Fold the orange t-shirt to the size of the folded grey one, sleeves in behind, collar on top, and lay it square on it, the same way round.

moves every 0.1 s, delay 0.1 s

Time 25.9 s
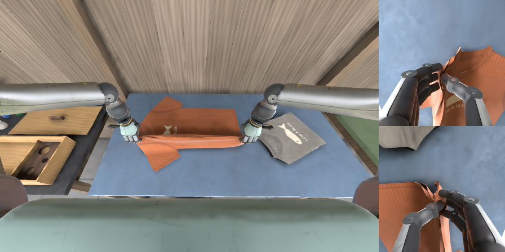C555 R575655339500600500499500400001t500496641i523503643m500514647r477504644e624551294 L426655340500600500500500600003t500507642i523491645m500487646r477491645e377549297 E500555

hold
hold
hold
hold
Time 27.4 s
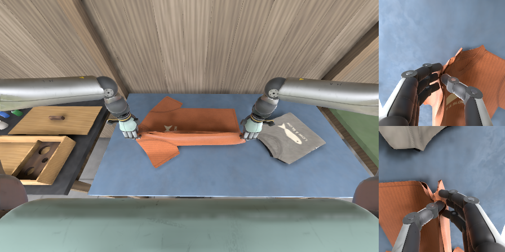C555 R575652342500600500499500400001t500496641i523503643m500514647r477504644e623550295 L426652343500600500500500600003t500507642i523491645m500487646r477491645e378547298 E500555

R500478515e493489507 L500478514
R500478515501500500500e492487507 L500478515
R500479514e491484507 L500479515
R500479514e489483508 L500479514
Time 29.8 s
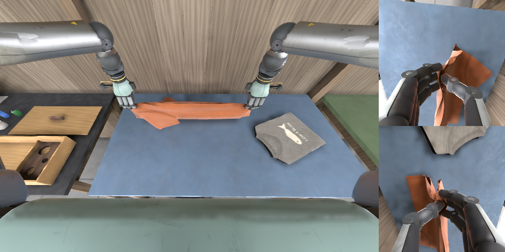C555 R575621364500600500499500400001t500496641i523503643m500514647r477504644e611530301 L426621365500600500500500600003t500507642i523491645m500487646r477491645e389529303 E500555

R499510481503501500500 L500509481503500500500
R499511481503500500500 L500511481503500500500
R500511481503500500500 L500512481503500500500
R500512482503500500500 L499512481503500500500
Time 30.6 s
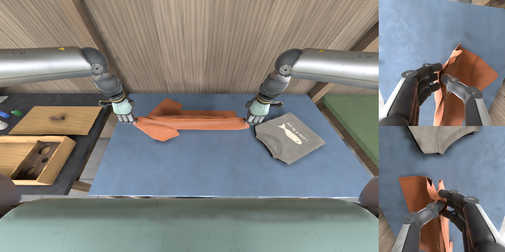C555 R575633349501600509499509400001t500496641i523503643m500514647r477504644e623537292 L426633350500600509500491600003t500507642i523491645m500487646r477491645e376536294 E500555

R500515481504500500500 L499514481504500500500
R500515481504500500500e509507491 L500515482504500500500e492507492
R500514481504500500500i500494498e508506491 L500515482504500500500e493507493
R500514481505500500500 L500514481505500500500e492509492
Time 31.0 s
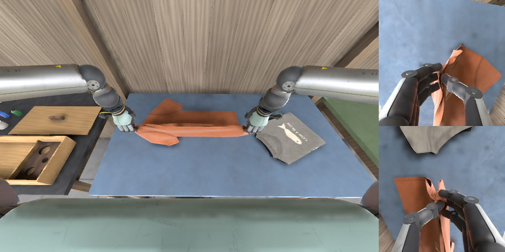C555 R575639342501599515499515401001t500496641i523503643m500514647r477504644e628540287 L426640343500599515501485599003t500507642i523492645m500487646r477491645e372539290 E500555

R500515481505500500500 L499515481505500500500
R500514481504500500500i500494497 L500515481504500500500e491515491
R500515481504500500500t500517490 L500515481504500500500e490519489
R500515481504500500500e509519488 L499514482504500500500e492517491
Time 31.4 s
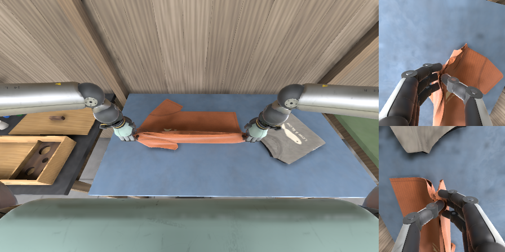C555 R575646334501598522499522402001t500496641i523502644m500514647r477504644e631545283 L426647335500598522500478598003t500507642i523492645m500487646r477492645e368545286 E500555

R500514482504500500500 L499514482504500500500
R501515481504500500500 L500514481505500500500
R501515481505500500500 L500515481505500500500
R500514482505500500500 L500515482504500500500e492519488
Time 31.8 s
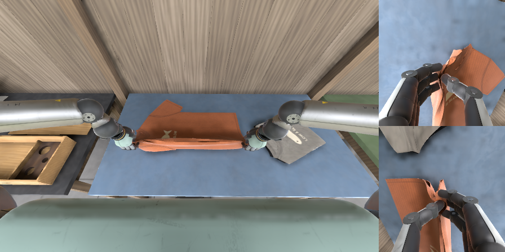C555 R575654327501596528499528404001t500496642i523502643m500514647r477504644e635552278 L426654328500596528500472596003t500508642i523492645m500487646r477492644e365551281 E500555

R500513482505500500500e507517484 L499514482504500500500
R500513482505500500500 L499514483505500500500
R501514482504500500500 L500513483505500500500
R500513483505500500500 L500513482505500500500r500508497
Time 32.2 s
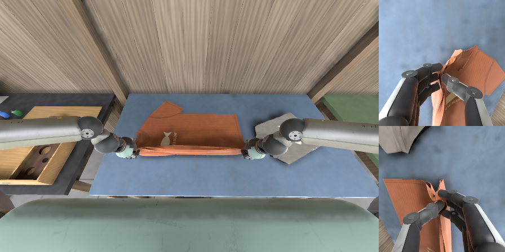C555 R574660320501594534499534406001t500496642i523502643m500514647r477504644e637557273 L426660322500594534500466594002t500507642i523492644m500487646r477492644e362557277 E500555

R500513482505500500500e507514479 L500513482505501500500i500507497e492515480
R500513482505500500500 L500513482505500499500m500515495r500508497e492515476
R500513482505500500500 L500513482505500499500t500484491m500515494r500508497e492512476
R500513482505500500500 L500513482505500500500t500484491e492512476
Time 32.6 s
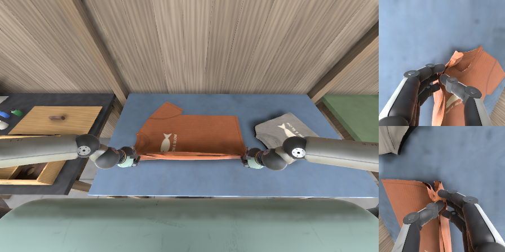C555 R574666314501592540499540408001t500496642i523502643m500514647r477503644e640562265 L426666315500592540500460592001t500505641i523497642m500486647r477493644e359562269 E500555

R501512483504499500500e505510477 L500513483504500500500t500484491i500503499m500516494e495511479
R501509486503499500500e504509480 L499510486503500500500i500504499e496508484
R501507488e502506488 L500507489r500508497e497506488
R500506490e501504493 L500506490t500483491
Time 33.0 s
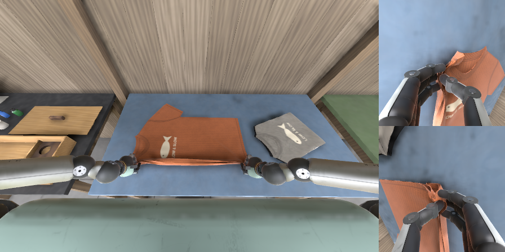C555 R574672307501589545500545411001t500496642i523501643m500514647r477503643e642566257 L426672308499589545500455589000t500504641i523498642m500486647r477493645e357567261 E500555

R500506491501500501500e501504493 L500505491501501499500m500517493r500509496
R500505490 L500505491502501499500t500483490i500503499
R501504489502500500500 L500505490m500518493r500509496
R501502493 L500502493m500519493
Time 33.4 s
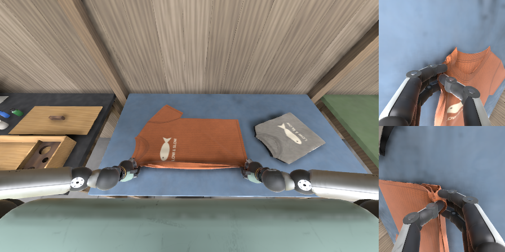C555 R574675303500589546499546411001t500496642i523501643m500514647r477503643e642568254 L426675304500589546501454589000t500503641i523501641m500486647r477494645e356569257 E500555

L500500497
R500499500500500500500 Li500501500
Lt500484490r500509496
hold
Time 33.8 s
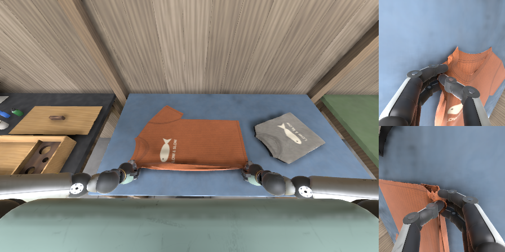C555 R574676302501588547500547412001t500496642i523501643m500514647r477503643e642569253 L426676303500588547501453588000t500503641i523503641m500486648r477495644e356570257 E500555

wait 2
R500499499 Lt500484490
hold
Rt500512493i500499499m500486494r500498499 Lt500489494i500497502m500516494r500505498
R500498498t500499499i500508501m500495497r500506501 L500498499t500503500i500488504m500506497r500496500
Rt500487503i500515503m500503499r500513503 Lt500515504i500481505m500498499r500489502
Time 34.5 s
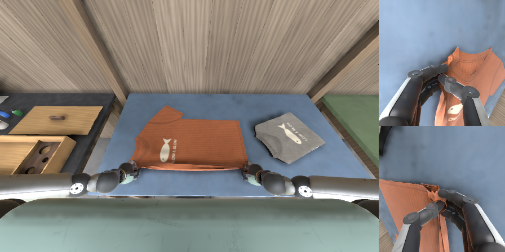C555 R574676302501588547500547412001t500496642i523502643m500514647r477504643e642569253 L426676303500588547501453588000t500502641i523503642m500485648r477494645e356570257 E500555

Rt500484503i500515503m500504499r500514503 Lt500518504i500482504m500496499r500488502
Rt500484503i500511502m500505500r500511502 Lt500518503m500494499r500490501
Rt500492502i500505501m500503501r500505501 Lt500509501r500495500
Rt500497500m500501500 Lt500503500i500498500m500499500r500499500
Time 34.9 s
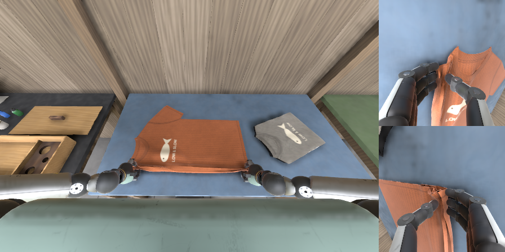C555 R574676302501588547500547412018t500482644i523517646m500518646r477517646e642569253 L425676303500588547501453588017t500517645i523484647m500483647r477483647e356570257 E500555

hold
Rt500501500 L500498498t500499500e500503495
hold
R500498498
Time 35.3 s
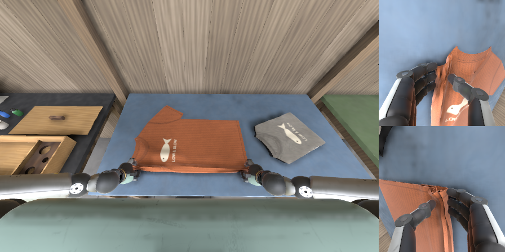C555 R574676302501588547499547412021t500479645i523518647m500519646r477519647e642569253 L426676303500588547501453588021t500521645i523482647m500482647r477482647e356570256 E500555

Rt500499500i500502500m500501500r500501500 L500497499t500501500i500498500m500499500r500499500
R500497498t500495500i500505500m500505500r500505500 L500497498t500505500i500495500m500495500r500495500
R500497497t500492500i500508500m500508500r500508500 L500497497t500508500i500492500m500492500r500492500
R500497496499500500500t500492500i500507500m500508500 L500497496499500500500t500508500i500493500m500492500r500492500
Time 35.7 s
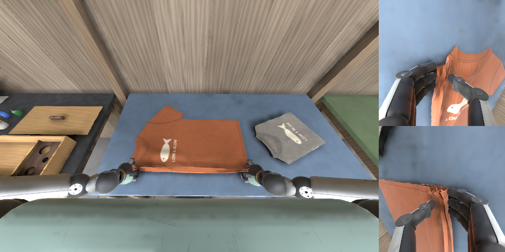C555 R574675301501588547499547412023t500479645i523520647m500520646r477520647e642569253 L426675302500588547500453588023t500521645i523480647m500481647r477480647e356570255 E500555

R500497496m500505500 L500497496i500495500
R500496497 L500497497
R499497497499500500500t500499500 L500497496499500500500t500501500i500499500
R499497495498500500500t500496500i500504500m500503500r500504500 L500497495498500500500t500504500i500496500m500496500r500497500
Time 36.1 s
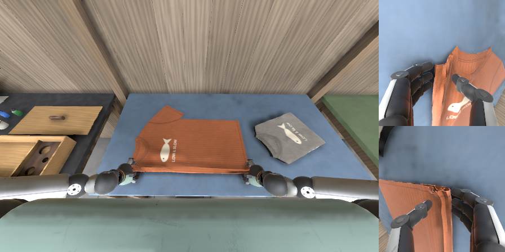C555 R574674300501589546499546411038t500471645i523527647m500527646r477527647e643568252 L426675301500589546501454589038t500529645i523473647m500473647r477473647e356569254 E500555

R500497494497500500500t500495500i500506500m500505500r500506500 L500497494497500500500t500505500i500494500m500495500r500495500
R500497493497500500500t500495500i500505500 L500497493497500500500t500505500i500495500
R500497493497500500500 L500497493497500500500
R500497492497500500500 L500497493497500500500
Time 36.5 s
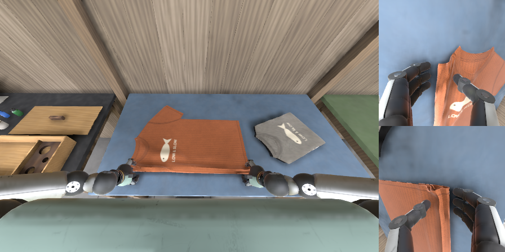C555 R574674298501590543500543410046t500467645i523532647m500531646r477532647e643567251 L426674299501590543501457590046t500533645i523468647m500469647r477469647e355568254 E500555

R500497493496500500500 L500497493496500501500m500499500
R499498493496500500500 L500498492496500500500
R499497494496500500500t500499500m500501500 L500497493497500500500t500501500m500499500r500499500
R498493496495500501500t500496500i500504500m500504500r500504500 L501493496495500500500t500504500i500496500m500496500r500496500
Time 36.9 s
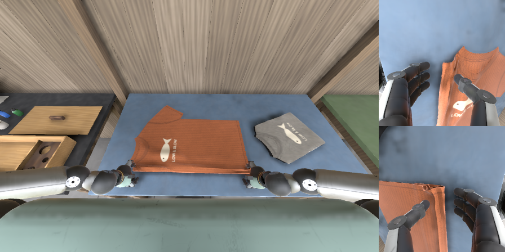C555 R574673295501593537500537407048t500466645i523533647m500532646r477533647e643566252 L426673296500593537501463593049t500534645i523467647m500468647r477468647e355567254 E500555

R499488500492500501500m500504500 L501488500492500500500
R500486503490500500500 L499486503490499500500
R501485504490501500500t500499500i500501500m500501500r500500499 L498485504489499501500t500501500i500499500m500499500r500499500
R501484508490501500500t500496500i500503500m500503500r500503500 L499484509489500501500t500503500i500497500m500497500r500497500e508493532
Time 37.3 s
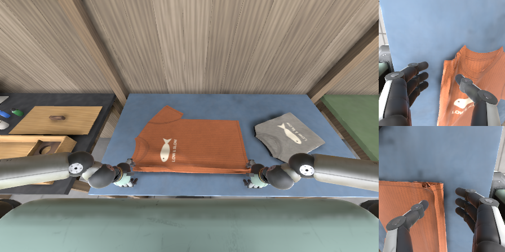C555 R574669295500596528500528404055t500463645i523536647m500536646r477536647e642565258 L426669296501596528500472596055t500537645i523464647m500464647r477465647e357566261 E500555

R500483514490500499500i500503500m500503500 L499482514490500501500t500504500m500497500r500497500
R500482519490500499500m500503500r500503500 L499481518490500501500t500503500m500497500r500497500
R500482520490500500500 L500482519490500500500
R499486513493500500500e494491519 L500487514493499500500
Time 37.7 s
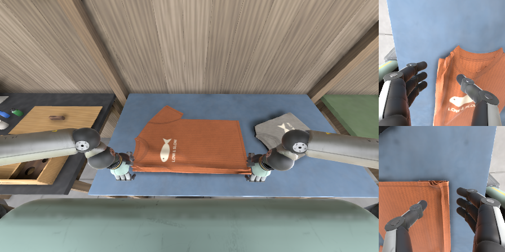C555 R574662300500599514499514401060t500460645i523538647m500538646r477538647e639563268 L425662301500599513501487599060t500540645i523462647m500462647r477462647e360563272 E500555

L501493505
R500498499
hold
R500499499500500500500
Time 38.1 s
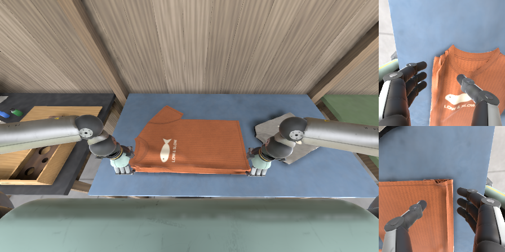C555 R574659303500600507499507400061t500460645i523539647m500539646r477539647e637561272 L426659304500600507500493600061t500540645i523462647m500461647r477461647e362561275 E500555

R500499500
L500500500
hold
hold
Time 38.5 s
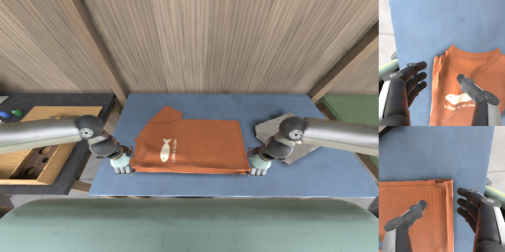C555 R574659303501600507499507400061t500460645i523539647m500539646r477539647e637561272 L426659304500600507500493600061t500540645i523462647m500461647r477461647e362561276 E500555

R501500517499500500500t500501500i500499500m500499500r500499500 L501501518499500500500t500499500i500501500m500501500r500501500
R502503537498500500500t500503500 L502503537498500500500m500502500r500502500
R501504546497500500500t500507500i500497500m500497500r500497500 L503504547497500500500t500497500i500502500
R501504545497500500500t500502500 L503504547497500500500t500499500
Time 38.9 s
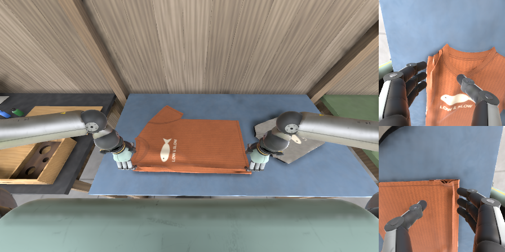C555 R575660314500600505499505400060t500461645i523538647m500538646r477538647e633561280 L426661315500600505500495600060t500540645i523462647m500462647r477462647e366562285 E500555

R502503543498500500500t500503500 L503503544498500500500t500498500m500501500r500501500e519498528
R502503541498500500500t500501500e482498527 L502502542499500500500t500494500i500503500m500503500r500503500
R502502541t500501500i500499500m500498500r500498500 L502501543499500500500t500499500i500501500m500501500r500501500
R502502543499500500500t500501500i500498500 L502502543498500500500t500495500i500503500m500503500r500503500
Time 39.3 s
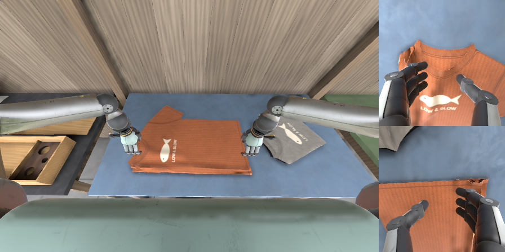C555 R575662330500600501499501400055t500464645i523536647m500536646r477536647e628561288 L427662332500600501500499600056t500537645i523464647m500463647r477463647e373561292 E500555

R502503544498500500500t500502500i500499500m500499500r500499500 L503503544498500500500t500499500i500502500m500501500r500501500
R502504542498500499500t500506499i500497500m500498500r500498500 L503504543498500500500t500497500m500502500r500502500
R501507534t500501500i500499500m500499500r500499500 L502507535t500501500
R501510525t500499500i500499500m500499500r500499500 L500510525t500501500
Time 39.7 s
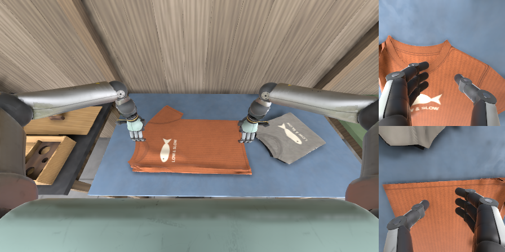C555 R576664351500600497499497400050t500467645i523534647m500534646r477535647e616562301 L429665353500600497500503600051t500534645i523466647m500465647r477466647e386563305 E500555

R501511520 L499512520t500501500
R500511520 L500512520
R500512521 L500512521
R501512521 L500512521
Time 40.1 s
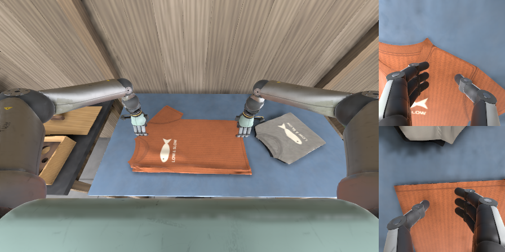C555 R576669360500600497499497400051t500465645i523534647m500534647r477534647e611565305 L429670362500600497500503600051t500535645i523466647m500466647r477466647e392566309 E500555

R500510513 L500510512
R500507503 L500507503
R500506498 L500506498
R500506497 L499507497
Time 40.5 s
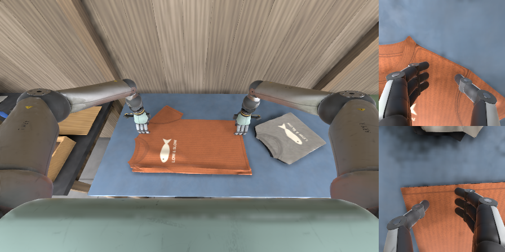C555 R576675365500600497499497400051t500465645i523534647m500534647r477534647e605568308 L429675368500600497500503600051t500535645i523466647m500466647r477466647e398569311 E500555

R500507498 L499508498
R500506500 L500507499
R500503500 L500503500
L500502499
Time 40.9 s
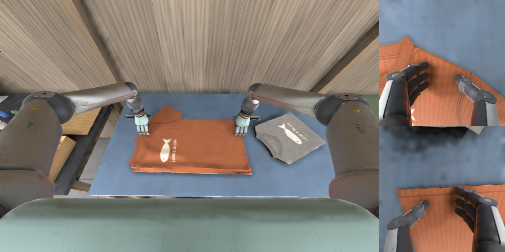C555 R576678366500600498499498400050t500466645i523534647m500534647r477534647e604570309 L429678368500600497500503600051t500535645i523466647m500466647r477466647e399571312 E500555

Rr500499500
Rt500498501
hold
R500502499499500500500m500499500
R500502499498500500500t500500501i500498500m500498500r500498500 L500502499499500500500t500499501i500502500m500502500r500502500
Rt500502500 Lt500497500
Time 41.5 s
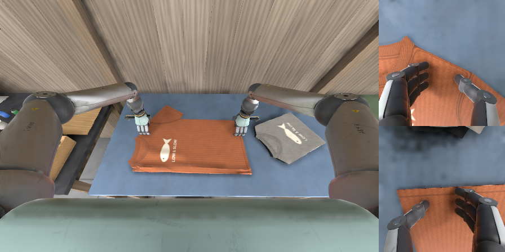C555 R576678367500600498499498400050t500466645i523534647m500534647r477534647e603570310 L429678369500600498500502600051t500535645i523466647m500466647r477466647e400571313 E500555

R500502498t500507499i500496499m500496499r500496499 Lt500493499i500504499m500504499r500504499
Rt500510498i500494499m500495499r500494499 Lt500489498i500507499m500506499r500506499
Rt500511498i500494499m500495499r500494499 Lt500488498i500507499m500507499r500507499
Rt500510498i500494499m500494499r500494499 Lt500489497i500507499m500507499r500507499
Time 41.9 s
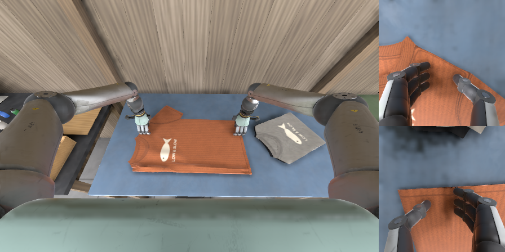C555 R576678367500600497499497400042t500470644i523530646m500531646r477531646e603570310 L429678369500600497500503600043t500530644i523469646m500469646r477469646e400571313 E500555

Rt500506500i500496500m500496500r500496500 Lt500494499m500505500r500505500
Rt500502500 Lt500498500i500503500
Rt500499502 Lt500501502
Rm500499501 Lt500502502i500501501
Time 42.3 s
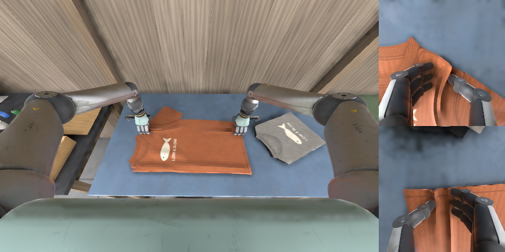C555 R576678366500600497499497400030t500478643i523525646m500526646r477526646e603570310 L428679368500600496500504600028t500521643i523475646m500475646r477475646e400571313 E500555

Rt500498501 Lr500501501
Rt500497501i500500501m500500501r500500501 Lt500504501i500500501m500500501r500500501
Rt500494501i500502500m500501500r500501500 Lt500506502i500498501m500498501r500498501
Rt500493501i500502500m500502500r500502500 Lt500507501i500497500m500497500
Rt500493501i500503500 Lt500507501i500497500m500497500r500497500
Rt500492502m500502501r500502501 Lt500507501i500497500
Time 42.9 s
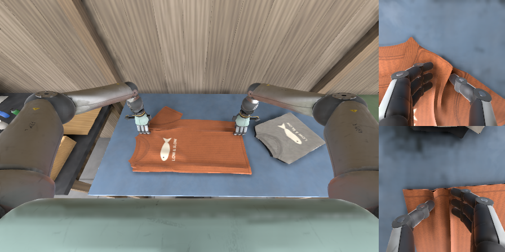C555 R576678366500600497499497400033t500476643i523526646m500526646r477527646e603570310 L428678369500600497500503600033t500525644i523474646m500474646r477474646e400571313 E500555

Rt500496502i500500501m500500501r500500501 Lt500504501i500499501m500500501r500500501
Rt500500501m500499500 Lt500502501m500499501r500499501
Rt500504500i500497500m500497500r500498500 Lt500497500i500502500m500501500r500501500
Rt500507499i500496499m500496499r500496499 Lt500493498i500503499m500503499r500503499
Rt500508499i500495499m500495499r500495499 Lt500491498i500505499m500504499r500504499
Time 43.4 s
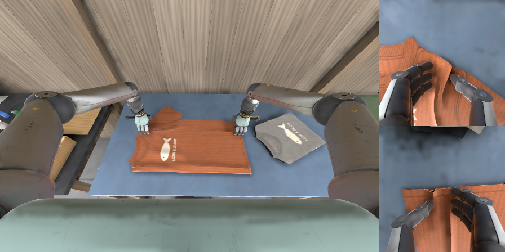C555 R576678367500600497499497400033t500475644i523526647m500526647r477527647e603570310 L428678369500600497500503600035t500526644i523474647m500474646r477474646e400571313 E500555

Rt500509498i500494499m500494499r500494499 Lt500487497i500507499m500506499r500507499
Rt500509498i500494499m500494499r500494499 Lt500487496i500508498m500507498r500508498
Rt500508498i500494499m500494499r500494499 Lt500487495i500509498m500509498r500509498
Rt500507498i500495499m500494499r500495499 Lt500491497i500507499m500507499r500507499
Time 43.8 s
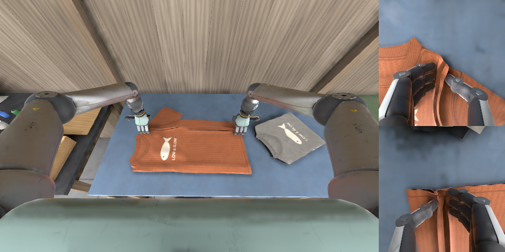C555 R576678366500600496499496400018t500484642i523520645m500520645r477521645e603570310 L428679368500600496500504600015t500513641i523481645m500480645r477480645e400571313 E500555

Rr500496500 Lt500495499
Rt500504499i500496500m500496500r500496500 Li500503500m500503500r500503500
Lt500499501
Rt500504500i500496500m500496500r500496500 Lt500498500i500503500m500503500r500503500
Rt500506498i500496499m500495499r500496499 Lt500497500i500503500m500503500r500503500
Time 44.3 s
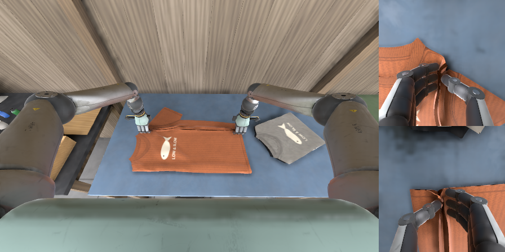C555 R576678366500600496499496400007t500490641i523515645m500515645r477516645e603570310 L428679368500600497500503600005t500508640i523486644m500485644r477485644e400571313 E500555

Rt500507498i500495499m500494499r500495499 Lt500495499i500504500m500505500r500505500
Rt500508498i500495499m500494499r500495499 Lt500491497i500506499m500507499r500506499
Rt500509497i500494499m500493498r500494499 Lt500488495i500508498m500509498r500508498
Rt500510496i500494499m500492498r500494499 Lr500507498
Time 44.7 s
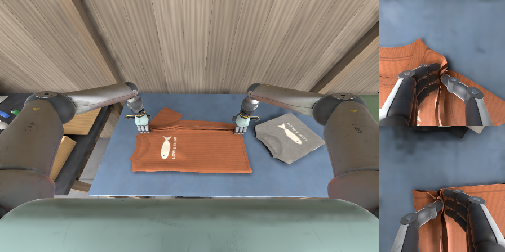C555 R576678366500600496499496400001t500494641i523511644m500513645r477512644e603570310 L428679368500600497500503600002t500506641i523489644m500486645r477489644e400571313 E500555

Rt500512494i500493498m500490497r500493498 Lt500487493i500507498m500511497r500508498
Rt500512494m500489497r500493498 Lt500486493i500506498m500512497
Rt500514493i500493498m500487496r500493498 Lt500485492i500506498m500513496r500508497
Rt500515491i500493497m500486495r500493497 Lt500485492i500506498r500508497
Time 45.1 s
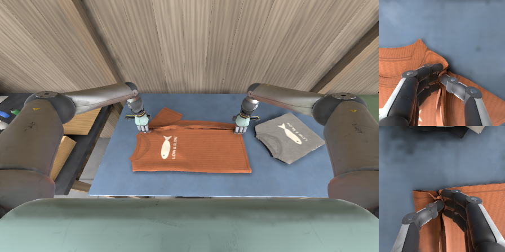C555 R576678366500600496499496400000t500495641i523508644m500513646r477508644e603570310 L428679368500600497500503600001t500505641i523494643m500486645r477491644e400571313 E500555

Rt500516491i500493497m500485495r500493497 Lt500484491m500514495r500508497
Ri500493497r500493497 Lr500508497
hold
Li500504498r500508497
Rm500484494r500494498 Lm500515495
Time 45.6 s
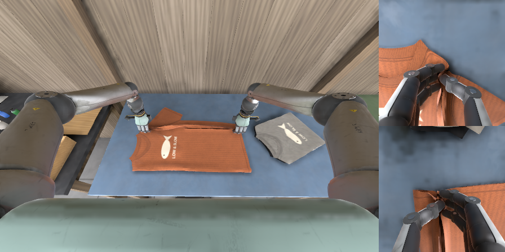C555 R576678366500600496499496400000t500497641i523504643m500514646r477505644e603570310 L428679369500600497500503600001t500505641i523497643m500486646r477493645e400571313 E500555

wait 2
R500500498 L500500499
R501494497 L499494496499500500500
R502488494499500500500t500515491 L499486493498500500500
R501482488497500500500m500483494r500495498 L499480487497500500500t500484491i500503499
R500478482496500500500t500512493i500497499r500495498 L499477482497500500500m500516494r500508496
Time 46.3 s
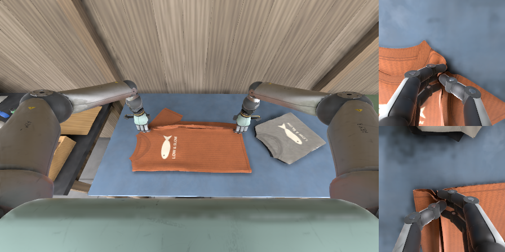C555 R576675364500600495499495400000t500501639i523500641m500514647r477503643e604569308 L428675366500600495500505600000t500503641i523499641m500485646r477494644e399569312 E500555

R499476480496500500500i500498500m500482493e507486497 L499477479497500500500e491483498
R500477480496501500500t500511494e506483498 L500477480496500500500i500501500m500517494r500508497e495479500
R500478481496500500500i500499500e505481499 L500478481496500500500e497479501
R500479481496500500500i500499500m500481493r500496499e505481498 L500478481496500500500t500485491i500501500e496481499
